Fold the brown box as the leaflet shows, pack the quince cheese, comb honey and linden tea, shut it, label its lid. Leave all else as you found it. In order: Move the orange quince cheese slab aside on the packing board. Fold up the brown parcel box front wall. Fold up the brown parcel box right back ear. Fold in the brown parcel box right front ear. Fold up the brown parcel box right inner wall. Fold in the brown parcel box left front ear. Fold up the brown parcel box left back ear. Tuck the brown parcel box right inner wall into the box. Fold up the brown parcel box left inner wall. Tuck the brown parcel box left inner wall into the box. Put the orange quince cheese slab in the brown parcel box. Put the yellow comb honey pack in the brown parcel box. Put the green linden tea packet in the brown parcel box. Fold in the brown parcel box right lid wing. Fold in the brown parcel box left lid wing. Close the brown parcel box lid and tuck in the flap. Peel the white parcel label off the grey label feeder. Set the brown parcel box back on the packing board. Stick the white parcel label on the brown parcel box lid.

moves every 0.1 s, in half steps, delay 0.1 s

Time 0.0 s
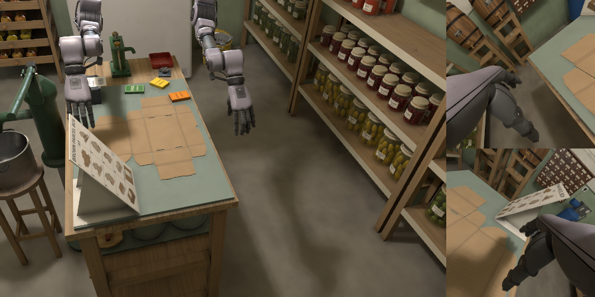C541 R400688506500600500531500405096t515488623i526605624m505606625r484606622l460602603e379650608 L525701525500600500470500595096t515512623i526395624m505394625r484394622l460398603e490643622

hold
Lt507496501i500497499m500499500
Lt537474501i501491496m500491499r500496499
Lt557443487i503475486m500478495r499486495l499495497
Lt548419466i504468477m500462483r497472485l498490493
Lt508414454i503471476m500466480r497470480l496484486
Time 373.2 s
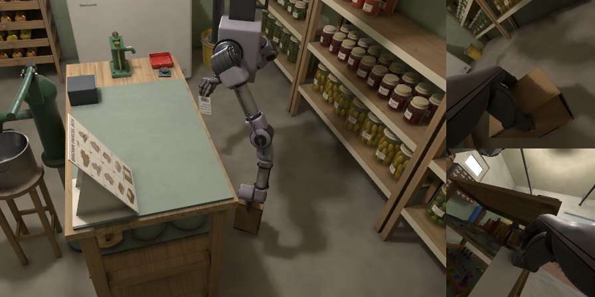C541 R491789703459561432454422458020t515528625i522563625m505563625r489540566l473538559e578731735 L560867570500600500471500404072t514497625i525406628m505415626r485411621l463408608e559744560

R501454499e501454501 L500452500i501503500l498500500e506452497
R500458500t499499500e499458499 L500456500t501485501i501503501l498500500e500456500
R500456500e500456500 L500454500i501502500l498500500e501454499
R500458500e500458500 L499456501i501503500l498501500e503456500
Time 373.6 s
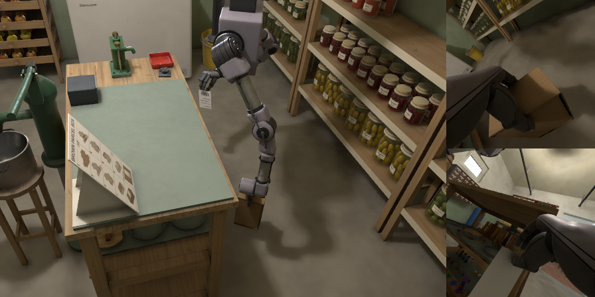C541 R491779703459561432454422458021t515528625i522563625m505563625r489540566l473538559e579721735 L560857570500600500471500404071t515496625i525406628m505414626r485411621l462407608e560733559

R500460500e499460499 L500458500t501488500i501504500m500507499l498501500e500458500
R500460500e499460499 L501458499t500488500i501504500m500511499r500503500l497500500e500458500
R499460499e499460499 L500458500i501503500l499506502e499458501
R500456500e500456500 L500456500t500488499i502503500m500513498l501507502e500456500
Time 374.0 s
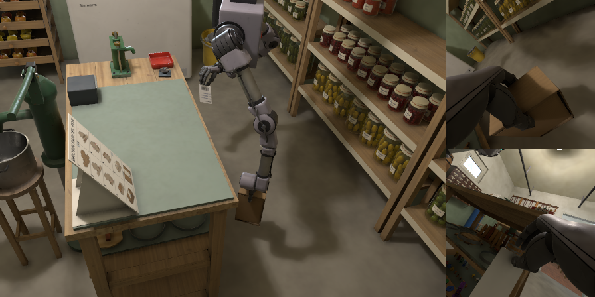C541 R491770703459561432454422458021t515527625i522563625m505563625r489540566l473538559e579713735 L560848570500600500471500404067t516493626i524409627m505413626r486412621l462406607e560725560

R500454500e501454501 L500454500t500487499i502503500r500503500l499499500e501454499
R500456500e500456500 L500454500t499486499i502502500r500503500l500502501e501454499
R501458499e500458500 L501456499t499484499i502503500m500514498r500503500l500503501e501456499
R501456499e500456500 L500456500i502502500l500504501e501456499
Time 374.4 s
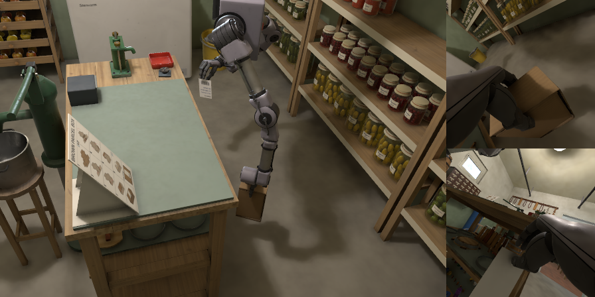C541 R491760703459561432454422458021t515527625i522563625m505563625r489540566l473538559e579703735 L560838570500600500471500404066t516493625i524411627m505414626r486413622l463409608e560715559

R500458500t501501500e500456500 L500456500t498484499i502502500l500502501e501456499
R500458500e499458499 L500458500i502501500l499501500e500458500
R500460500e499460499 L500458500i502501500l499501500e500458500
R500458500e499458499 L500458500i502501500l499502500e500458500
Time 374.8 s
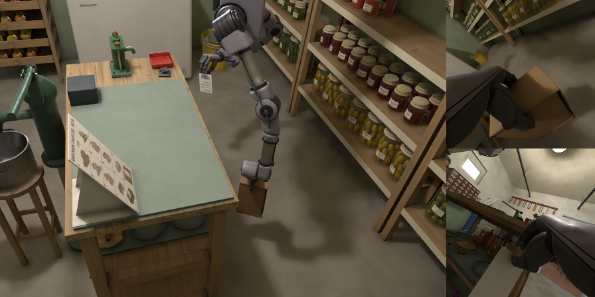C541 R491751703459561432454422458021t515528625i522563625m505563625r489540566l473538559e579694735 L560830570500600500471500404065t516494625i524412627m505414626r486414622l463411609e560706560

R500460500e499458499 L501458499i502501500l499502500e500458500
R500456500e500458500 L501456499t499483499i502501500l499502500e503456497
R500456500e500456500 L500454500i503501500l499502500e504454499
R500460500t500499500e499458499 L500458500i503501500l499502500e500456500
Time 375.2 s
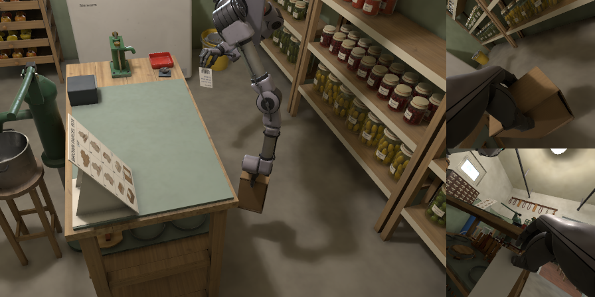C541 R491742703459561432454422458020t515528625i522563625m505563625r489540566l473538559e579685735 L560821570500600500471500404065t515494625i524412627m505414626r486414622l463412608e560697560

R500458500t499499500e500458500 L500456500i503501500r500503500l498502500e501456499
R500458500e500458500 L499458499i503501500l498501500e501456499
R501460499e500460500 L501458499i503501500l498500500e500458500
R501458499e499458499 L500458500i503501500l497500500e500458500
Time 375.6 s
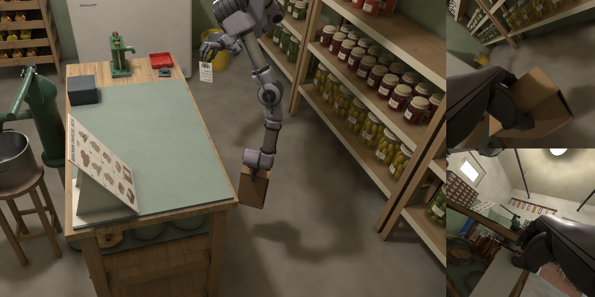C541 R491734703459561432454422458021t515527625i522563625m505563625r489540566l473538559e579676735 L560812570500600500471500404065t515494625i524412627m505414626r486414622l464413608e560689559

R500458500e500458500 L500456500i503501500l497500500e501456499
R500458500e500458500 L500456500i503501500l497501500e501456499
R500458500e499458499 L501456499i503501500l497501500e501456499
R500458500e500458500 L501456499i503501500l497501500e501456499
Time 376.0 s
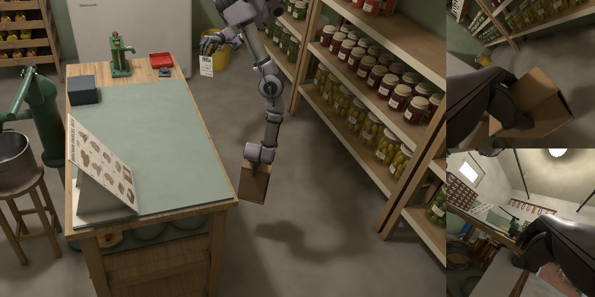C541 R491725703459561432454422458021t515527625i522563625m505563625r489540566l473538559e579667735 L560803570500600500471500404065t515494625i524412627m505414626r486414622l463412608e560680560

R500456500e500458500 L500456500i503501500l497501500e503456500
R500458500t501500500e500458500 L500458500i503501500l496501500e501458499
R500460500e499460499 L500460500i504501500l496501500e500458500
R500460500e499460499 L500458500t499484499i504500500m500513498r500502500l501503501e500458500
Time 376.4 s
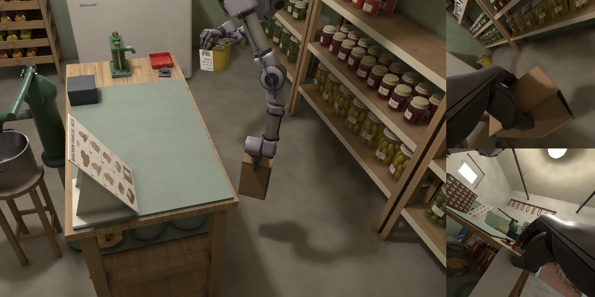C541 R491716703459561432454422458021t515527625i522563625m505563625r489540566l473538559e579659735 L560794570500600500471500404065t515494625i524412627m505414626r486414622l463413608e560671560

R500460500t500501500e499460499 L500458500i504500500e500458500
R500458500e499458499 L500456500i504501500l500502501e500456500
R500460500e499460496 L500460500t500484499i500503500e496458501
R500468500e496466493 L500466500e490466504
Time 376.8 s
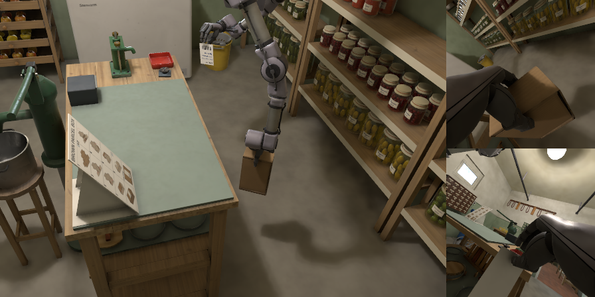C541 R491707703459561432454422458020t515528625i522563625m505563625r489540566l473538559e579650735 L560785570500600500471500404066t515494625i524412626m505414626r486414622l464413609e560662560

R500476500e497474494 L500474500e491474503
R499482499e499482496 L499480499e497480500
R499486499e500488500 L500486500e500488500
Rt499499500
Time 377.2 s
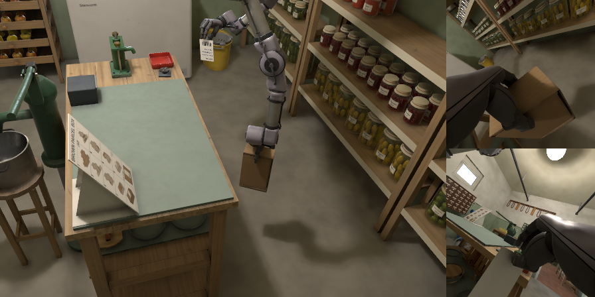C541 R491702703459561432454422458020t515528625i522563625m505563625r489540566l473538559e578644734 L560780570500600500471500404065t515494625i524413626m505415626r486414622l464414609e558656560

hold
hold
hold
hold
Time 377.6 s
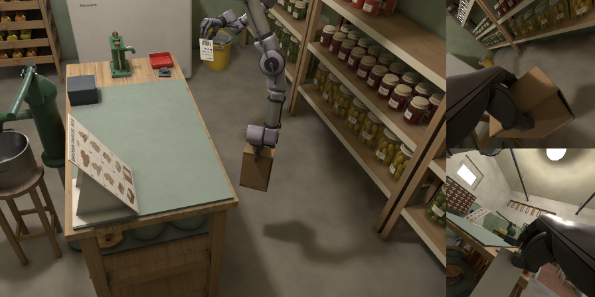C541 R491702703459561432454422458021t514527625i522563625m505563625r489540566l473538559e578643734 L560780570500600501471500404065t515494625i524413626m505415626r486414622l464414609e558656561

L516506504486500505500
L530514507470498512500t500474498i500507501m500515498r500503500l500503501
L544512510464496512500t500472497i500508501l500503501
Rt501500500 L545506506463496511500t500469496i500510500m500519497r500504500l500503501
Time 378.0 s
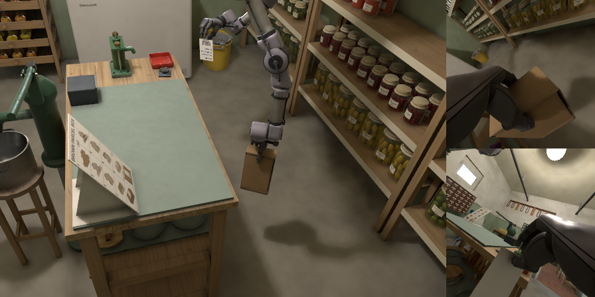C541 R491702703459561432454422458021t514527625i522563625m505563625r489540566l473538559e578643734 L564782571495599487472486405065t516494625i524413627m505415626r486414622l464414609e562654563

L541496499462496507500t500469495r500504500l500502500
L540490498462494504500r500504500l500502500
L537484495462494504500i500509499l500502500
L531480492463494505500l500503501
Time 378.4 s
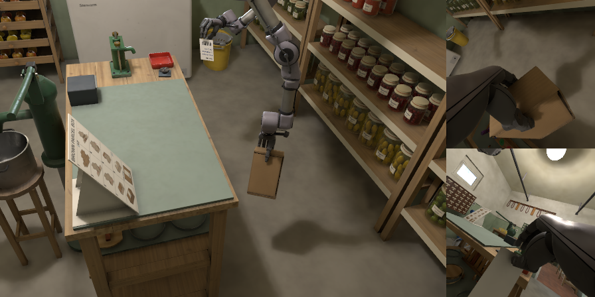C541 R491702703459561432454422458021t515527625i522563625m505563625r489540566l473538559e578643734 L573781570492592461476460411064t515493625i524414627m505415627r486415622l464414609e571650571

R500500500 L526474489462494507500
L521468488462494507500
L516458493462492507500l499502500
Rt499501500 L506448494463490508500
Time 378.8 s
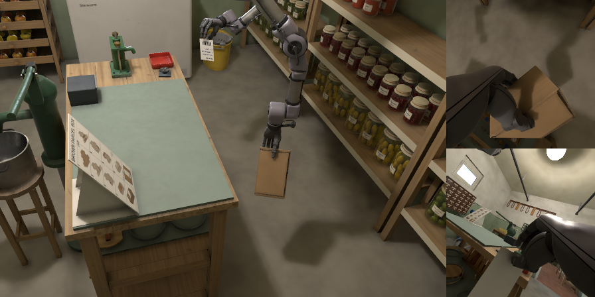C541 R491702703459561432454422458021t515527625i522563625m505563625r489540566l473538559e578643734 L577775567491578438482437424064t516493624i524414626m505415627r486415622l464415609e578644578

L493442493463490511500
L480440486463492511500i500510500l499503501
L468440476463490514500
L462440470463488514500i500510500m500519496l499502500
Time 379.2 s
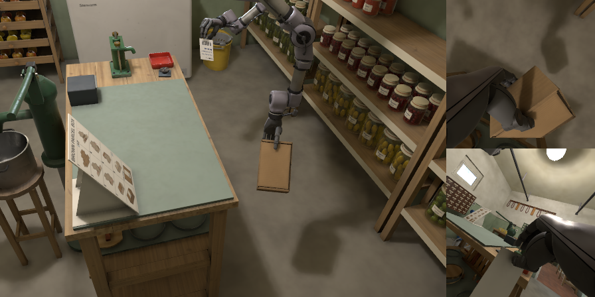C541 R491702703459561432454422458020t514528625i522563625m505563625r489540566l473538559e578643734 L576763564492559420492419442064t516493624i524414626m505415627r486415622l464415609e585637586

L458438466464488515500i500510500l499501500
Rt501499500 L452434460464488515500i500510500l499502500
L448432458464486515500i500510500r500504500l499503501
L443430455466486517500i500510500r500504500l499503501
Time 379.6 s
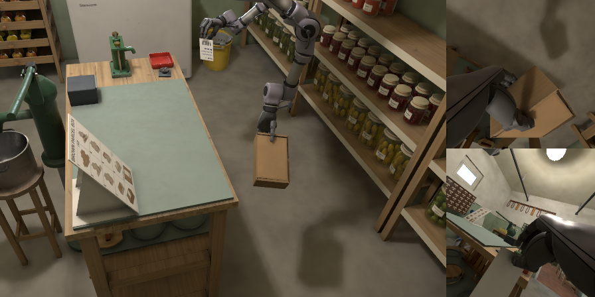C541 R491702703459561432454422458021t515528625i522563625m505563625r489540566l473538559e578643734 L567749555495537407506407463064t516493624i524413626m505415626r486415622l464415609e588632589

L441430457467486515500i500510500r500504500l499502500
L443432458469488517500i500510500r500503500l499501500
L462456475479492510500i500510500r500503500l499501500
L485482490i500510500r500503500l499502500
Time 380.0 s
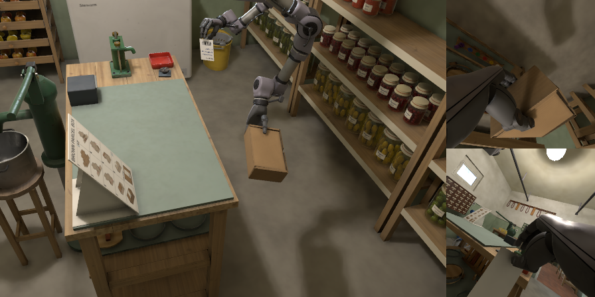C541 R491702703459561432454422458021t515527625i522563625m505563625r489540566l473538559e578643734 L555734546502517401519403484064t516493624i524413626m505415626r486414622l464415609e589630590

Li500510500l499503500
Rt499500500 Li500510500l499502500
Li500510500r500504500l499503501
Li500510500r500504500l499503501
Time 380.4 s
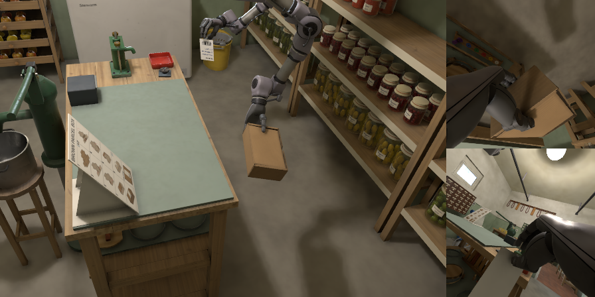C541 R491702703459561432454422458021t515527625i522563625m505563625r489540566l473538559e578643734 L555733546502515401519403485064t516493624i524413626m505415626r486414622l464415609e589630590

Li500510500r500504500l499503501
L496494499496500501500i500510500r500503500l498501500
L473468484486494508500i500510500r500503500l498501500
L451438467476486515500i500510500r500503500l498501500
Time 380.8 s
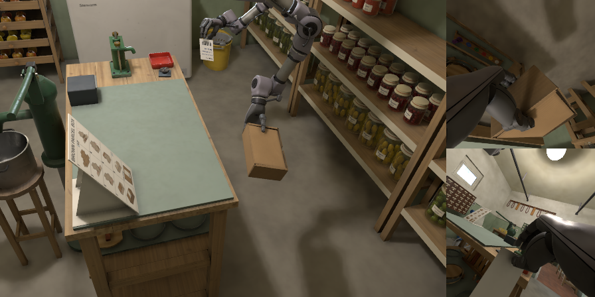C541 R491702703459561432454422458021t514527625i522563625m505563625r489540566l473538559e578643734 L554732545503514401520403487064t516493624i524413626m505415626r486414622l464415609e589630590

L438420460470482518500i500510500r500503500l498502500
Rt501501499 L438418462470482518500t499469496i500510500r500503500l498502500
L440416467472482517500i500510500r500503500l498502500
L440414470472480517500i500510500r500503500l498503500
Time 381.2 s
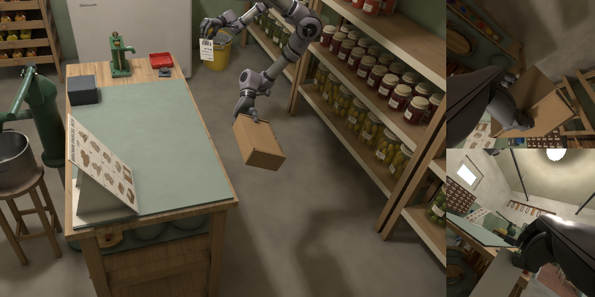C541 R491702703459561432454422458021t515528624i522563625m505563625r489540566l473538559e578643734 L542715537515496401533406508064t516493624i524413626m505415626r486414622l464415609e589631588

L442414472473476518500i500510500r500503500l498503501
Rt500500501 L444416477473476518500i500510500r500503500l498502501
L441420482477476517500i500510500r500503500l498502500
L435428488483476517500i500511500r500503500l498501500
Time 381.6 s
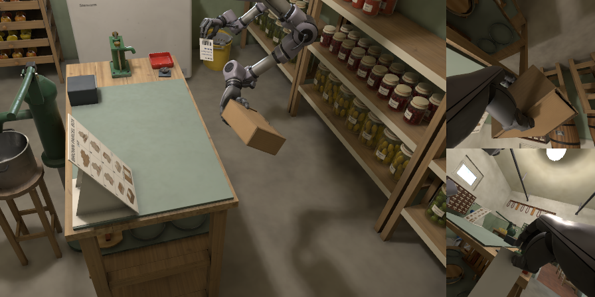C541 R491702703459561432454422458020t515528624i522563625m505563625r489540566l473538559e578643734 L530697532533483407541414531064t515493625i524413626m505415626r486414622l464416609e586635585

L418446493493482518500i500511500r500503500l498501500
L401464496501490518500i500511500r499503500l498503500
L390482501508494514500i500510500r499503500l498502500
Rt500499500 L388496503510496507500i500511500r499503500l498502500
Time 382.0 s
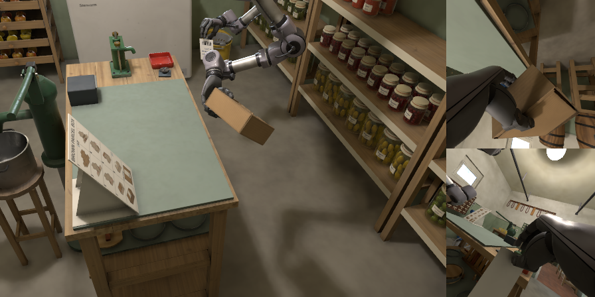C541 R491702703459561432454422458020t515528625i522563625m505563625r489540566l473538559e578643734 L513687530546487412549421537064t515493625i524413626m505415626r486415622l464416609e577646582

L392510507510498502500i500511500r499503500l497501500
L392522510511498494500i500511500r499503500l497501500
L395530516513498487500i500511500r499503500l497501500
L395534519514498483500i500511500r499503499l497502501
